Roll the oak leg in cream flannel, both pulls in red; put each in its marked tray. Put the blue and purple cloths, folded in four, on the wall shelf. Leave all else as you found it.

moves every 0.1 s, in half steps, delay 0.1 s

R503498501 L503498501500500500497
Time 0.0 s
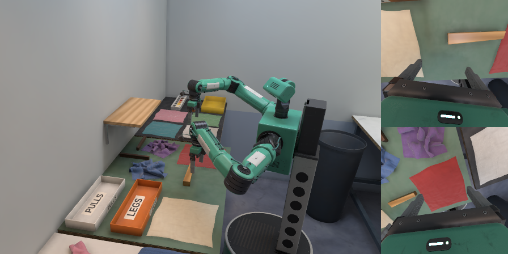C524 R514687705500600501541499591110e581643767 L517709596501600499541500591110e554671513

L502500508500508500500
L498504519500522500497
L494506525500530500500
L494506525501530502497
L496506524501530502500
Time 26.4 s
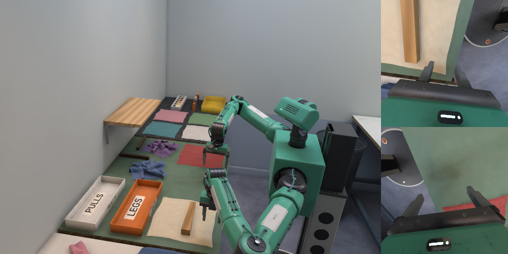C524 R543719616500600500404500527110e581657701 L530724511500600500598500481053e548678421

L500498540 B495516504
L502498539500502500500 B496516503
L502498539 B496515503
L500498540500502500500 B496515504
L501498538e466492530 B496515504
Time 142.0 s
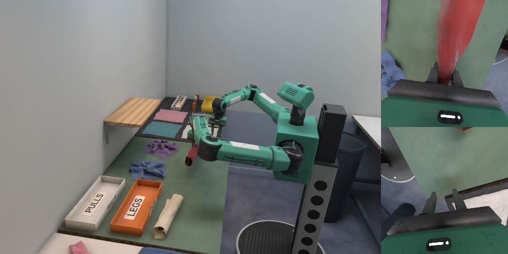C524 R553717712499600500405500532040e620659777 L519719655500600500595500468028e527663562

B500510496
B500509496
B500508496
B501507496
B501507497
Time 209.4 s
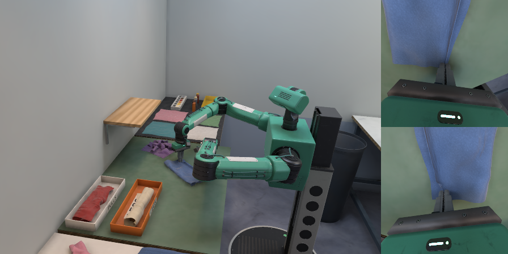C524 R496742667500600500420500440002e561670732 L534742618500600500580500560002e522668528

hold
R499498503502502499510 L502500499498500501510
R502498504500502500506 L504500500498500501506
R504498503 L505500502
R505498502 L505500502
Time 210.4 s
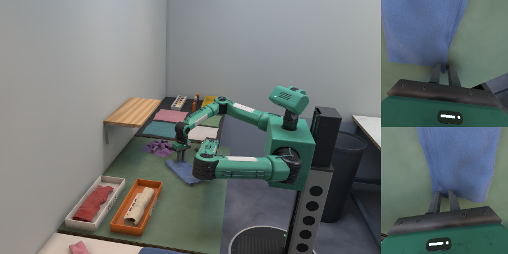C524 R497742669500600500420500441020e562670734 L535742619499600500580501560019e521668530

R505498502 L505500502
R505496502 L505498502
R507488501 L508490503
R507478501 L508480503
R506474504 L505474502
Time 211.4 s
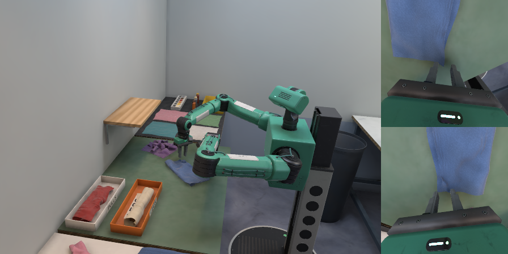C524 R499732669500600500419500441029e564664735 L536732620500600500580500560031e522663529

R500466496 L496466497
R500466496 L497466495
R501478497 L498478496
hold
hold
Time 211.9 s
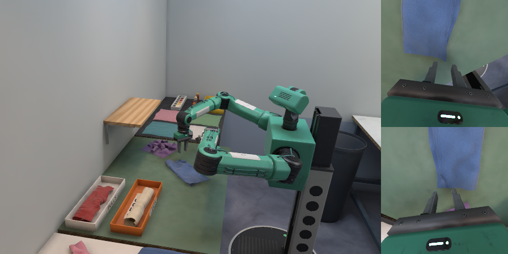C524 R498725668500600500419500441035e564661734 L535725619500600500580500560035e523660528

hold
R514498497498512501500 L481500494500514500500
R527498496497526499503 L459500489501528502503
R529498495497532499500 L451498486503532501500e505508478
R528498493497534499500 L451498486503532501505
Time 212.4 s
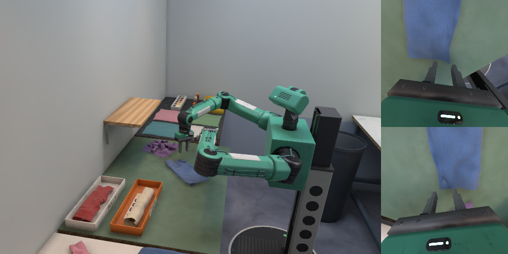C524 R502725668500600499413499451038e566661736 L529726618500600501588500548038e524661524

R528498493497534499500e508492507 L453498490501532502500
R525498492497532499503 L456500493501532502500
R523498493499532498500 L459498494503532501500
R522500491499532498500 L460498495503532501503
R522498491497532499500 L463498498502532504500
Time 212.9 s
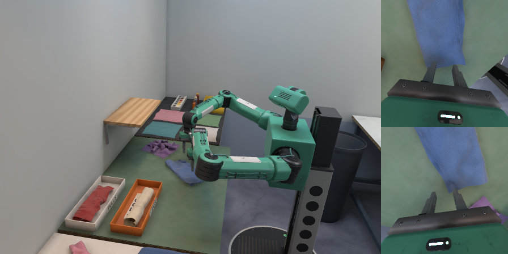C524 R509725666500600497401499485041e568659739 L515726615501600503599499516043e524664521

R521498492497532499504 L467498501502532504500
R518498491497530499500e504494503 L470498506503532501500
R516500492497530499500e503494501 L472498507503532501500
R514500493497532499500e503494501 L476498510503532501500
R513500491498530501500e500500500 L478500511503530501503
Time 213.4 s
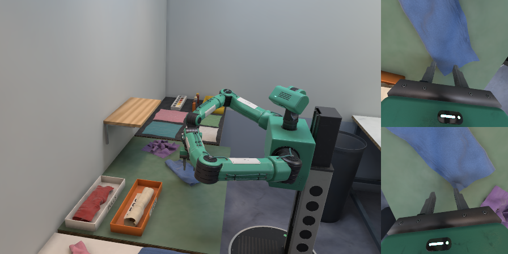C524 R513726663499600495401500515045e569658740 L506725617501600506599500484043e523667523

R512498488498528501500e500498500 L478500511502528499500
R510500484498528501500 L479500512502528499500
R509502482498530501500 L481502512502530499500
R508504480496530502500 L483502511503530501500
R505504478496528502500 L484504512503528501500
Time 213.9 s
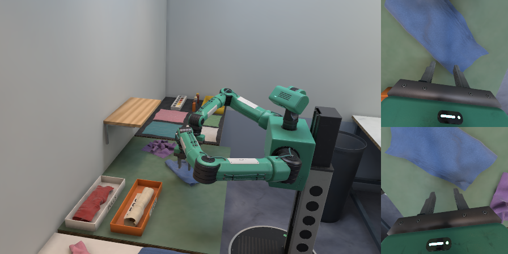C524 R515726660496600494408499540045e569657739 L501726620504600507592499460046e522669526

R504504476498528501500 L485504514502528499500e494502523
R503504474498530501500 L485504514502530499500e494504523
R502504472498530501500 L485504514502530499500
R499504471498530501500 L487506515502528499500
R498506470498528501500 L490506516503528501500
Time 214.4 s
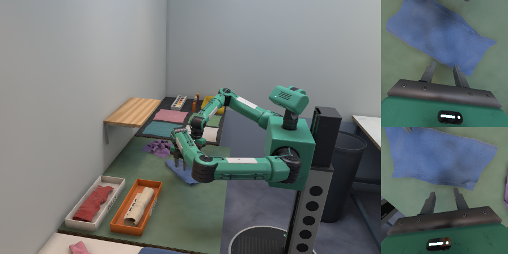C524 R516728653493600494423499564045e566656735 L496728624507599507577499436046e520671532

R497506470496528502500e483496475 L491506518503530501500
R496506469496530502500e482496473 L493506521502530499500
R493506468498530501500e480498469 L496506524502530499500
R494506470498526501500 L497506521502526499500
R497502481498516501500 L500504513500516500500
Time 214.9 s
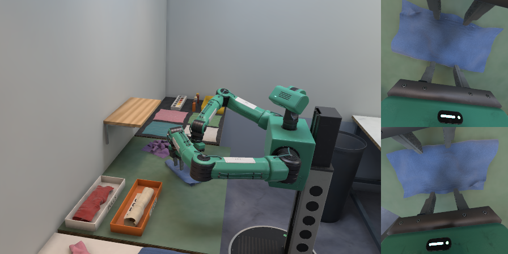C524 R514730644490599494444500583045e561654727 L494730629510599507555500417046e519674539

hold
hold
hold
R502510499 L502508499
R502522499 L502520499
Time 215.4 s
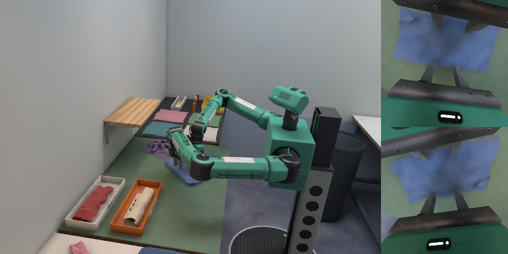C524 R513731643490599494448500586045e560655727 L493731631511599506551500414046e519675540

R503526501 L502526499
R503526501 L503524501e500512500
R503524501 L504522500e499510503
R502524499 L504522500e499514503
R502524499 L503524501e500514504
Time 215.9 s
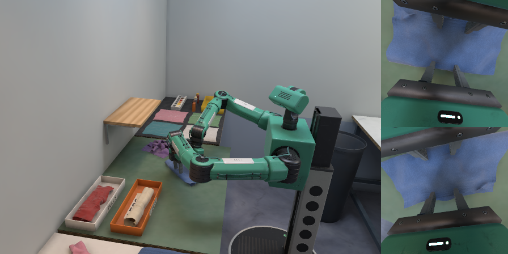C524 R513738643490599494448500586045e559658726 L494738631511599506552500414046e519678540

R503524501e496516497 L501522502e499512503
R503512501 L502512499500500500497e499512503
L502500499501500502509e500504500
Le499504503
R502500499500500500497
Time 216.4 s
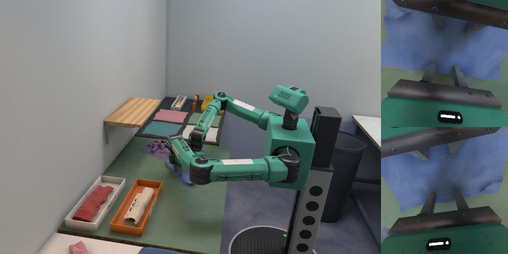C524 R514742643490599494448500586046e559660726 L494742631510599506552500414045e519679540

R502500499500500500496
hold
R502500499500500500503
hold
hold
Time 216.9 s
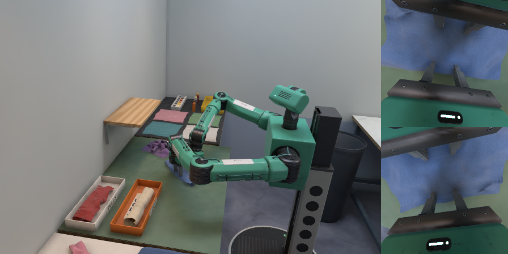C524 R514742643490599494448500586045e559659726 L494742631510599506552500414045e519679540

hold
R503500501500500500496 L502500499500500500496
hold
R500502500
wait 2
R502502499500500500496 L502500499500500500496
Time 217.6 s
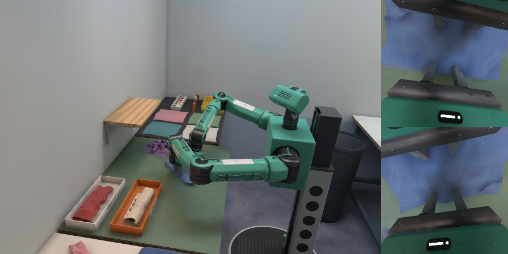C524 R514742643490599494448500586041e558660726 L494742631510599506552500414041e519679540

hold
R502502499500500500497 L500500500500500500497
hold
hold
R501502502500500500497 L503500501502500499497
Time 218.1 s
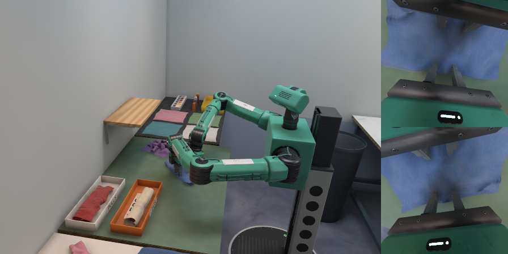C524 R514742643490599494448500586034e558660726 L494742631510599506552500414034e518679540

L503500501502500499497
hold
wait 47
R502502499500500500496 L502500499500500500496
hold
R500502500500500500497 L500500500500500500497
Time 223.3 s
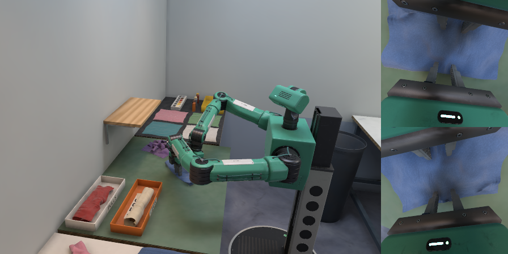C524 R514742643490599494448500586027e558660726 L494742631511599506551500414028e519680540

hold
hold
R502502499501500502496 L502502499501500502496
hold
R502502499500500500497
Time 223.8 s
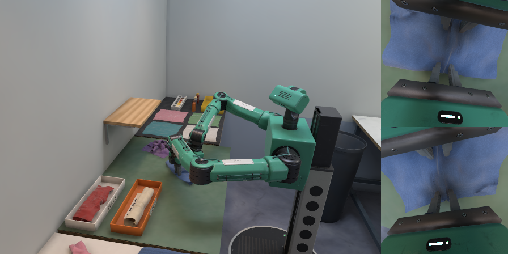C524 R514742643489599494448499586021e558660726 L494742631510599507551500414021e519680539

hold
hold
hold
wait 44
R501502502500500500497 L502500499500500500496
hold
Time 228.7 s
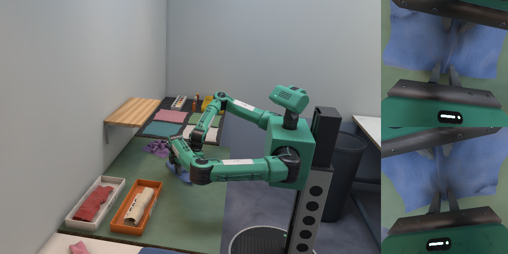C524 R513742643490599494448500586016e558660726 L494742630510599507551500414017e519680539

R502502499500500500497 L500500500500500500497
hold
hold
R500502500500500500496 L502500499500500500496
hold
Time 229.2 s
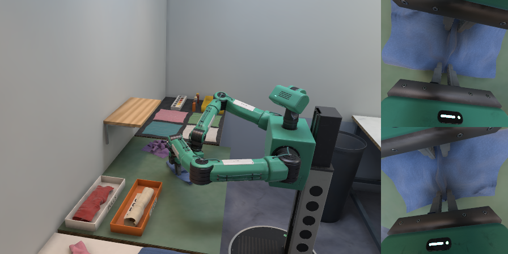C524 R513742643490599494448500586012e558660726 L494742630510599506551500414010e519680539

hold
R503502501500500500497 L502500499500500500497
hold
R502502499500500500497
L500500500500500500497
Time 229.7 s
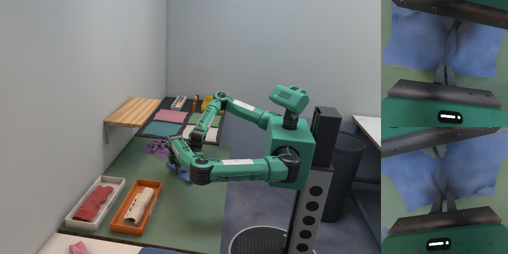C524 R513742643490599494448500586010e558660726 L494742630511599506551500414005e519680539

hold
hold
hold
hold
L502500499500500500505
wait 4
R503496501 L502496499
R503492501 L502490499
R502486499 L503484501
